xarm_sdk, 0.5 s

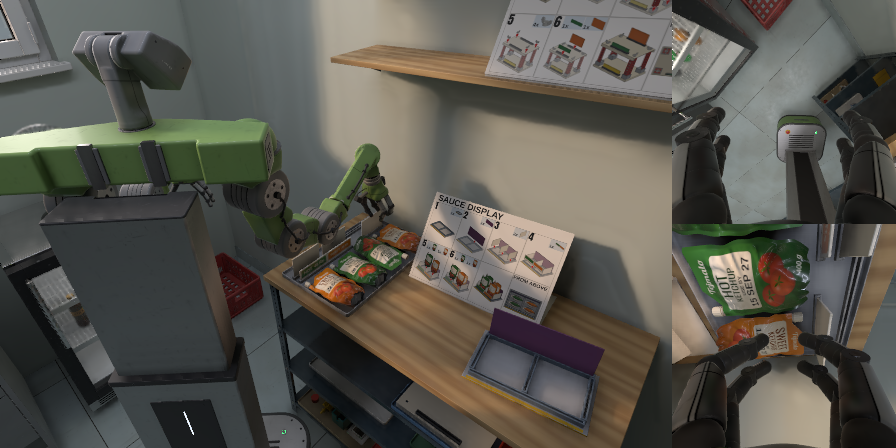R 535 -527 141, 14 -18 -97, 75 67 -1, 32, tips 18 -24 146, 18 24 146, -18 23 146, -18 -23 146. L 612 172 186, 0 0 -100, 0 -100 0, 126, tips 18 74 147, 18 -74 147, -18 -74 147, -18 74 147. Base. Camera -743 -384 931, 84 1 -54, -2 -100 -5
right.set_servo_cartesian([535.4, -526.8, 140.6, -179.3, 13.1, 131.9])
right.set_gripper_position(213)
right.move_thumb(18.3, -23.8, 146.2)
right.move_index(18.4, 23.7, 146.2)
right.move_middle(-18.4, 23.1, 146.1)
right.move_ring(-18.4, -23.4, 146.3)
left.set_servo_cartesian([612.0, 171.8, 185.8, -179.9, 0.1, 0.0])
left.set_gripper_position(850)
left.move_thumb(18.4, 74.0, 146.6)
left.move_index(18.4, -74.1, 146.5)
left.move_middle(-18.4, -74.1, 146.5)
left.move_ring(-18.4, 74.1, 146.5)
base.move(0.0, 0.0, 0.0)

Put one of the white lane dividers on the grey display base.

right.set_servo_cartesian([610.7, -501.8, 125.7, -180.4, 13.3, 135.6])
right.set_gripper_position(214)
right.move_thumb(18.3, -23.6, 145.9)
right.move_index(18.4, 23.8, 146.2)
right.move_middle(-18.4, 23.1, 145.9)
right.move_ring(-18.4, -23.6, 146.0)
left.set_servo_cartesian([612.1, 171.9, 185.7, -180.0, 0.0, 0.0])
